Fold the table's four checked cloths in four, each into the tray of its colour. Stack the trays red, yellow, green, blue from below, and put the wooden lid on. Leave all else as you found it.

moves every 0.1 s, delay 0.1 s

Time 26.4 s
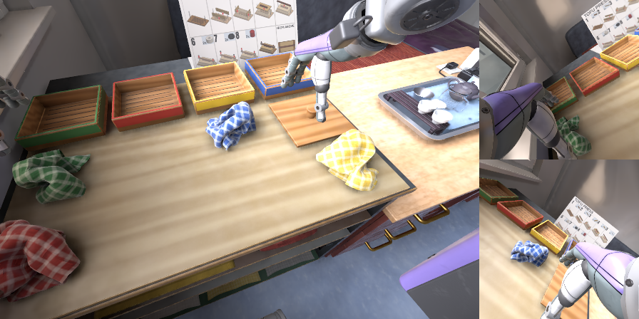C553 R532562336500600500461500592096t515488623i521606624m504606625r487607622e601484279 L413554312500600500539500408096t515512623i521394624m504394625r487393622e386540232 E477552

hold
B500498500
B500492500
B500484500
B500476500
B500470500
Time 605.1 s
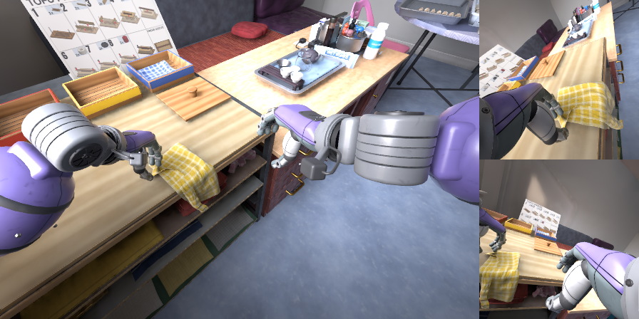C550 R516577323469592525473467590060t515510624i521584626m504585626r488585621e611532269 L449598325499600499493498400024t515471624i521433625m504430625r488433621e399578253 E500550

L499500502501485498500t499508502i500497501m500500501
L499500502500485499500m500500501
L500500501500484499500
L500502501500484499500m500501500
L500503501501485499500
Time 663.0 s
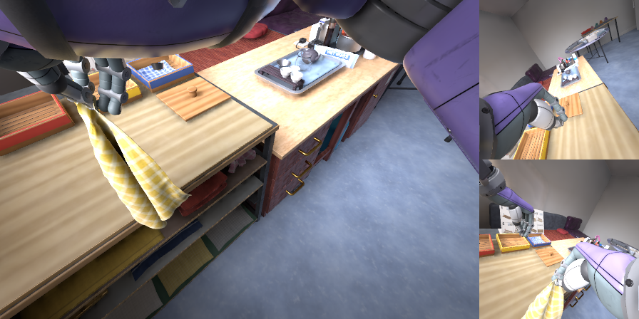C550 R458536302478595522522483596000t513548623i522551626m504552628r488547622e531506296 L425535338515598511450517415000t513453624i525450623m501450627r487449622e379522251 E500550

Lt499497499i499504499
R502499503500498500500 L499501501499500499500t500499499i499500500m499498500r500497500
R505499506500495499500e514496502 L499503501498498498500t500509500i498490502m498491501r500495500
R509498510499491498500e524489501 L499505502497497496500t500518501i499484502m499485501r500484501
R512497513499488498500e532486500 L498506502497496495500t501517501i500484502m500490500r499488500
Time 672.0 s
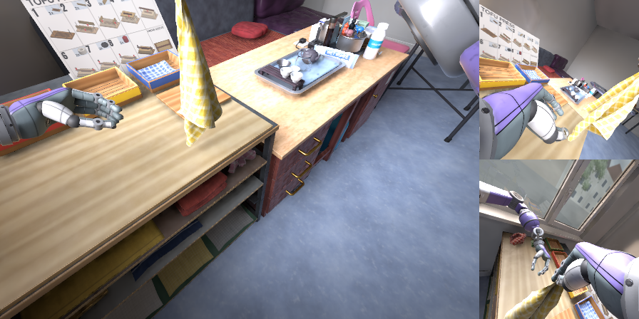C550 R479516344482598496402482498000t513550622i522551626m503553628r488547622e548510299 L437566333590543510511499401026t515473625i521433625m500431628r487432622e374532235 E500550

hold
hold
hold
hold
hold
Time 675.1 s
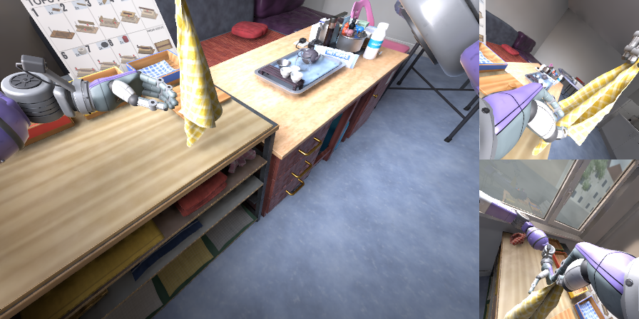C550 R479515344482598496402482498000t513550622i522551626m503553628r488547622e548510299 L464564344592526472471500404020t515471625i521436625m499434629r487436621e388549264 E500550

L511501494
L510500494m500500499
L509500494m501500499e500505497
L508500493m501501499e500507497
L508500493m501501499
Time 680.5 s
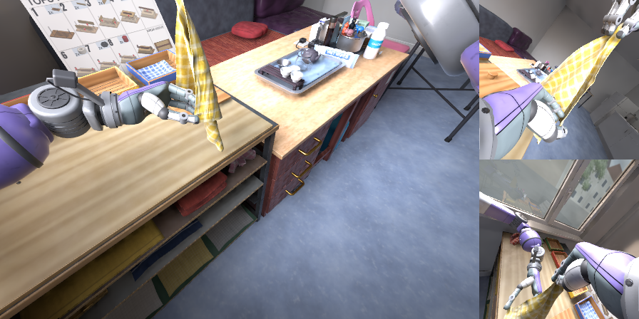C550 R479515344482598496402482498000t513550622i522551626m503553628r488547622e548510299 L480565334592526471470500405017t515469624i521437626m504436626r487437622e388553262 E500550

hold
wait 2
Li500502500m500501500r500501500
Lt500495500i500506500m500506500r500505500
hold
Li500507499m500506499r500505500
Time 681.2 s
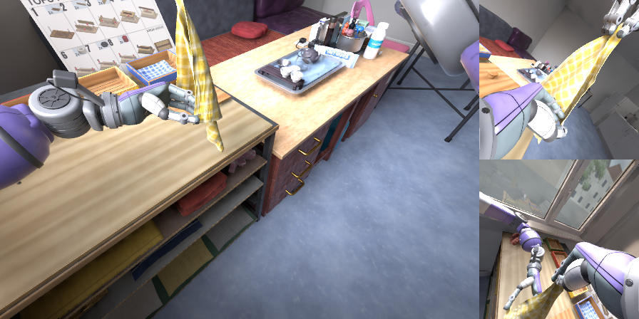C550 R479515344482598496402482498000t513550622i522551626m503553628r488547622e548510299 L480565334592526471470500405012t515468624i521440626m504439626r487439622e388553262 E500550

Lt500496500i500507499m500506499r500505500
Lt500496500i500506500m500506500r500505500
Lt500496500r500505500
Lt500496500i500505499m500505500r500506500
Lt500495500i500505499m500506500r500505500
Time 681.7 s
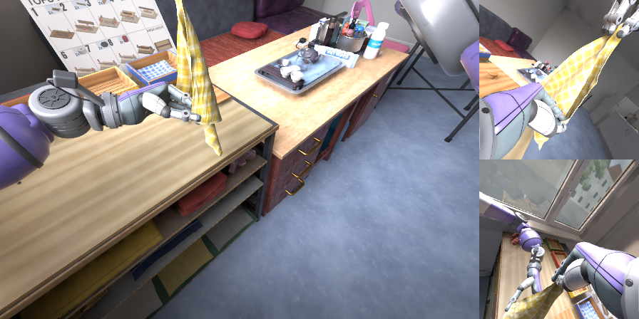C550 R479515344482598496402482498000t513550622i522551626m503553628r488547622e548510299 L480565334592526471470500405000t515462624i521448626m504448626r487447622e388553262 E500550

Lt500494500r500506500
Lt500493500
Lt501487496i499507497m501504498
Lt504471487i498517493m501510495
Lt506458475i497526487m502514491
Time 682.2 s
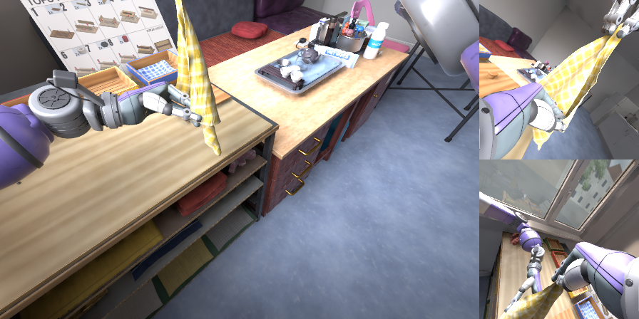C550 R479515344482598496402482498000t513550622i522551626m503553628r488547622e548510299 L480565334592526471470500405000t514460626i521449626m504451627r487453622e388553262 E500550

Lt507456473i497527485m502515491
Lm503512492
Lt506460475
hold
hold
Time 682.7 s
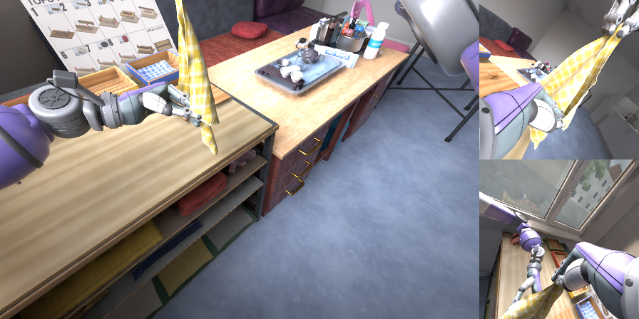C550 R479515344482598496402482498000t513550622i522551626m503553628r488547622e548510299 L480565334592526471470500405000t515456624i522449626m504454625r487453622e388553262 E500550

hold
hold
hold
hold
hold
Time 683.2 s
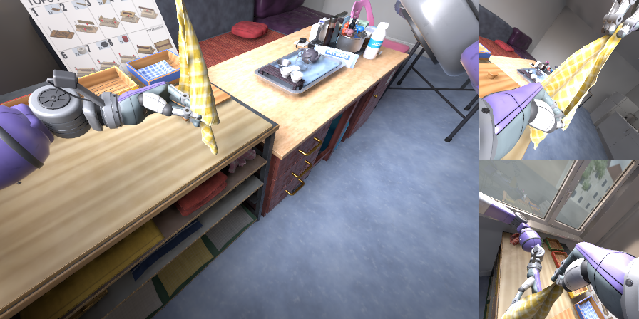C550 R479515344482598496402482498000t513550622i522551626m503553628r488547622e548510299 L480565334592526471470500405000t515456624i522449626m504454625r487453622e388553262 E500550

hold
hold
hold
hold
R499500497499503500500 L495499500501500502500
R497500493498507500500e514504500 L490498500501499505500
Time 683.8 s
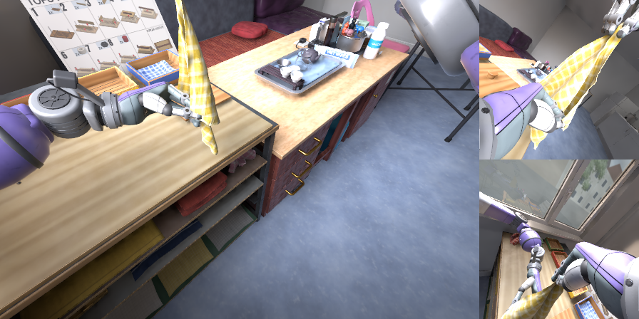C550 R479515343482598496402482498000t513550622i522551626m503553628r488547622e548510299 L480565334592526471470500405000t515456624i522449626m504454625r487453622e388553262 E500550

R495500488498512500500e522505500 L484497501502499508500
R494500484497516500500 L479496501503498510500
R494501483497517500500 L477495502504498510500
R495501483497517501500 L477494502504499511500
R496502482497518501500 L478493503504500511500i496528485e494482496
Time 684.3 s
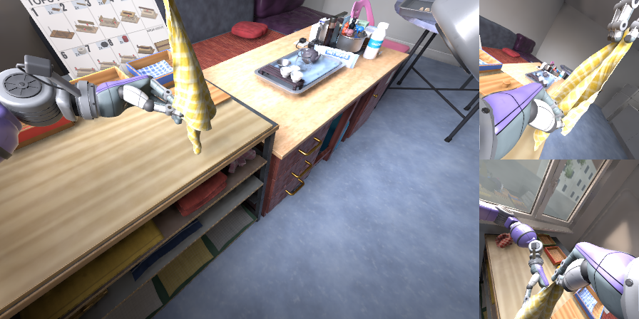C550 R476516337482598497404483523000t513550622i522551626m503553628r488547622e557512299 L470563335588541475473501404000t515455624i522448626m504454624r487453622e384547259 E500550

R497503482497518502500 L478493504505500512500
R497504482497517502500 L479492504505500511500
R497505482497517502500 L478492505505500511500
R497505482497518501500 L479490505505501511500
R497505482497518501500 L480489505505501512500
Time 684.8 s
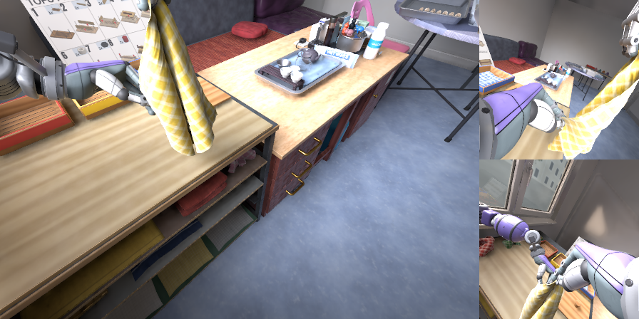C550 R474518328478598498415482549000t513550622i522551626m503552628r488547622e566513297 L459561337579558479472504404000t515454623i522448626m504454625r487453622e382540257 E500550

R497507483497518501500 L481489504505501512500
R497509483498518502500e506491496 L481488504505501511500
R497510483498518502500e504489496 L482487504505501511500
R497510483498518502500 L483486504505501511500
R496511485498518501500 L483485503506502511500m502514492
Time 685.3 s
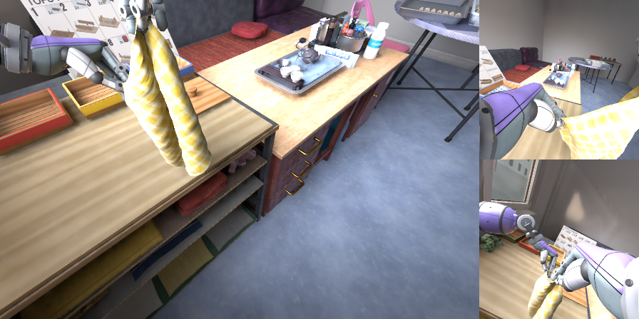C550 R472521319476597502435483574000t513550622i522552626m503552628r488547622e570508295 L449555339565574484470507405000t514453623i522447626m504452625r487453622e381535256 E500550

R494512486498518501500 L485486502506502511500
R492511486499518502500 L485486501506502511500
R492511487499518502500 L486484501507502511500
R492511487499517501500 L486485500507503511500t507465477
R492511488499518501500 L487486498506503511500
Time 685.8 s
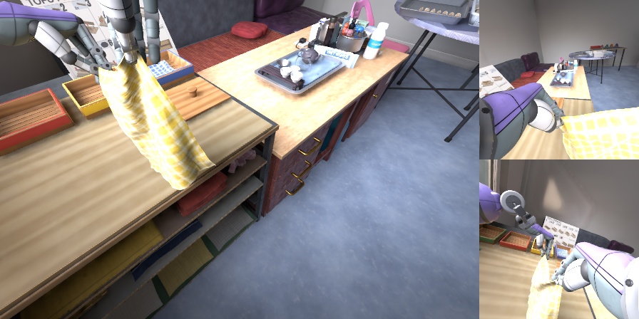C550 R469528312474596508465483592000t514550622i522552626m504552628r488547622e564504295 L439547341547588493464511407000t514451622i522447626m503451627r487453622e381531257 E500550

R491511488500518501500 L487486498506503511500
R490511489500518501500 L487487497507503511500
R490509489500518501500 L487487497507503511500
R489509490500518502500 L488489496507503511500
R489508490500518502500e464504500 L489489495508504511500
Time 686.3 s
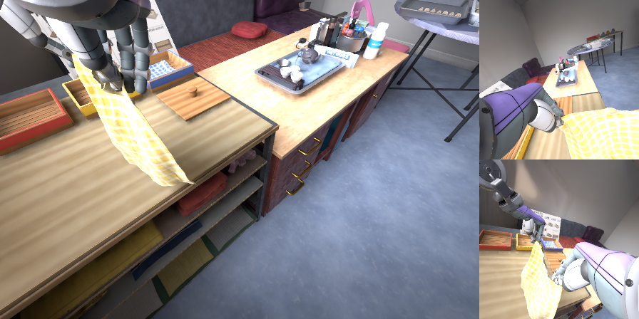C550 R464533306476596516497483598000t514550622i522552626m504552628r488547622e551500295 L432541340529596502457515411000t514451622i523447626m502450627r487453622e380528255 E500550

R489508491500517501500e462512501 L489490495507504510500
R490507492500514501500e470510500 L491491496506503508500
R492505494500510501500 L494494497504502506500
R496502497500506501500 L497497498502502504500
hold
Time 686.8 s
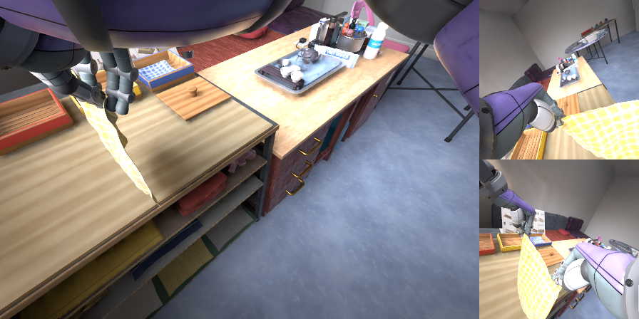C550 R459536302478595522521483596000t514550622i522552626m504552628r488547622e535502295 L427537338515598511450517415000t514451622i523447626m502450627r487453622e379527253 E500550

hold
hold
hold
hold
hold
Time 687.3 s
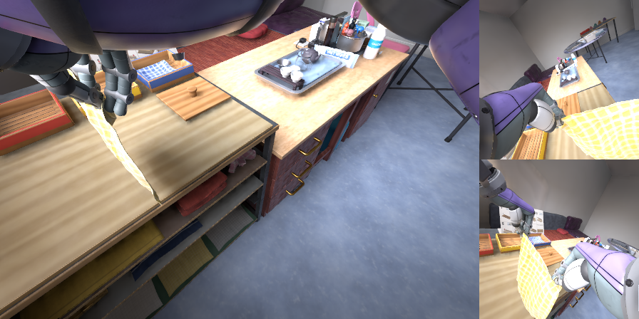C550 R459536302478595522522483596000t514550622i522552626m504552628r488547622e534502295 L427537338515598511449517416000t514451622i523447626m502450627r487453622e379527253 E500550

hold
hold
hold
hold
hold
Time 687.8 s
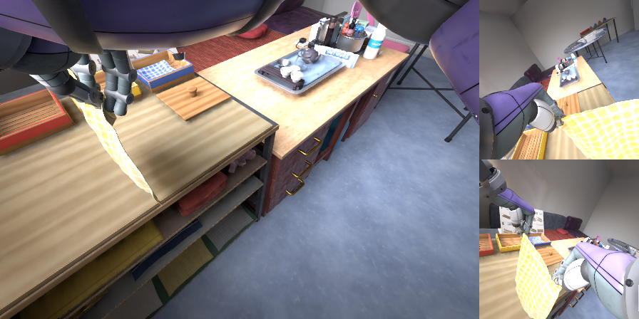C550 R459536302478595522522483596000t514550622i522552626m504552628r488547622e534502295 L427537338515598511449517416000t514451622i523447626m502450627r487453622e379527253 E500550

hold
hold
hold
hold
hold
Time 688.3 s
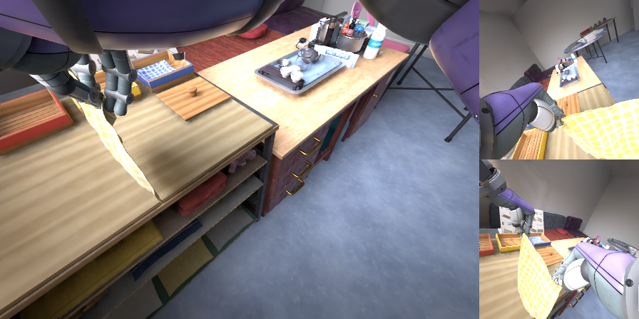C550 R459536302478595522522483596000t514550622i522552626m504552628r488547622e534502295 L427537338515598511449517416000t514451622i523447626m502450627r487453622e379527253 E500550

hold
hold
hold
hold
hold
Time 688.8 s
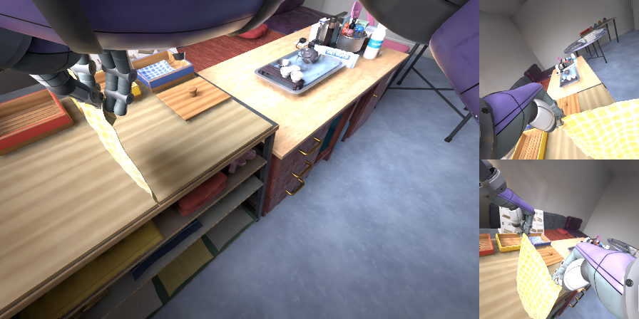C550 R459536302478595522522483596000t514550622i522552626m504552628r488547622e534502295 L427537338515598511449517416000t514451622i523447626m502450627r487453622e379527253 E500550

hold
hold
hold
hold
hold
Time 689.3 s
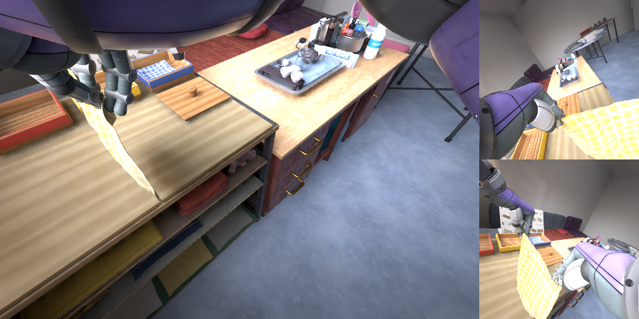C550 R459536302478595522522483596000t514550622i522552626m504552628r488547622e534502295 L427537338515598511449517416000t514451622i523447626m502450627r487453622e379527253 E500550

hold
hold
hold
hold
hold
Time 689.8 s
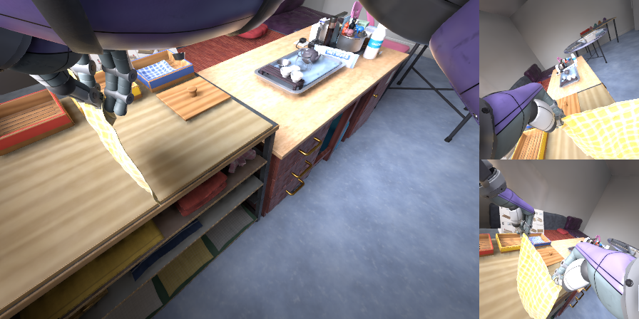C550 R459536302478595522522483596000t514550622i522552626m504552628r488547622e534502295 L427537338515598511449517416000t514451622i523447626m502450627r487453622e379527253 E500550

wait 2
R500504501 L500504501
R500509501e501497499 L499509501
R500514501e502493498 L499514502
R501516502e504492498 L499516503500499499500
R503517502e503494498 L501516504
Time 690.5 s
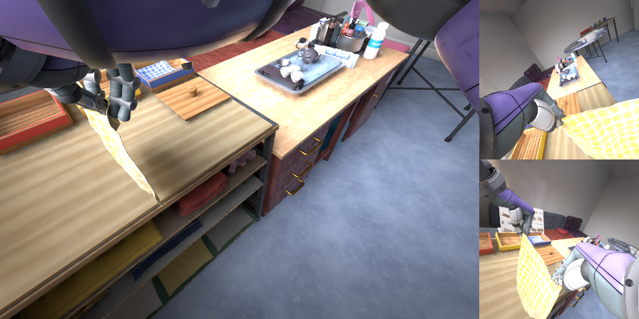C550 R459539303478595522522483596000t514550622i522552626m504552628r488547622e534501295 L426539338515598511449517416000t514451622i523447626m502450627r487453622e379527252 E500550

R504515503e504496499 L502515504
R505512505e505496499 L504512504
R506510506499500500500e506496499 L506511506
R508509507e510494499 L508509507
R509508509e511496500 L510507509
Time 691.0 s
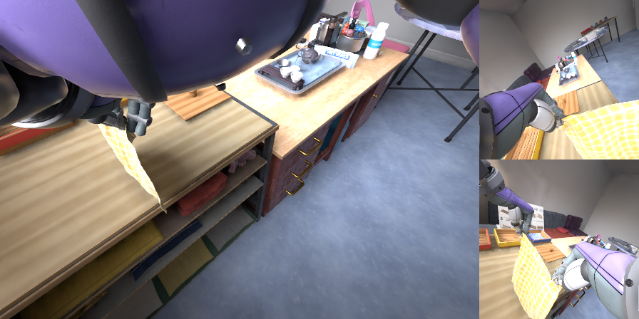C550 R461547305478595521522483596000t514550622i522552626m504552628r488547622e537499294 L428547341516598511450517415000t514451622i523447626m502450627r487453622e379529252 E500550

R511507510e512499501 L511507509
R511506509499500500500e514503503 L510506510500500501500
R511505510498500500500 L511505511499500502500
R512504512498499500500 L512504512498500502500e508496517
R513503513498499500500 L513504512498501501500e509496518
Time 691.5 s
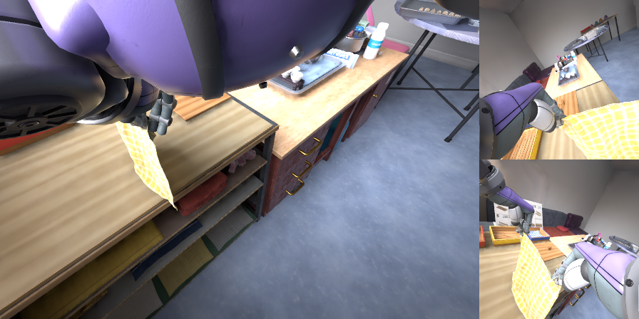C550 R466551309478595520522485596000t514550622i522552626m504552628r488547622e544499295 L433550346514598510450516415000t514451622i523447626m502450627r487453622e382530258 E500550

R514504513497500500500 L514503512498501501500
R514505512497500501500 L514505513498500501500
R514506513497499501500 L513506513498500502500
R514508514e520511503 L514508514498500502500
R514509514498500500500e517513503 L515508514498500502500
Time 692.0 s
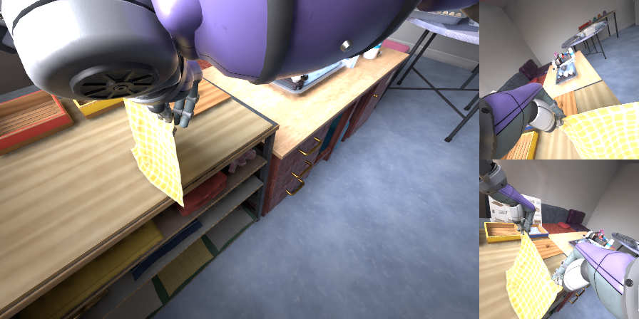C550 R473553316477596515521490597000t514550622i522552626m503553628r488547622e554502296 L440553352512599506449511415000t514451622i523447626m502450627r487453622e387529267 E500550

R514510513497500500500 L515509514497500501500
R515510513497499500500 L515510513497500501500
R515510514497499501500 L514510514498500502500
R515511514497499501500 L514511514498500502500
R515512514497499501500 L515512514498501502500
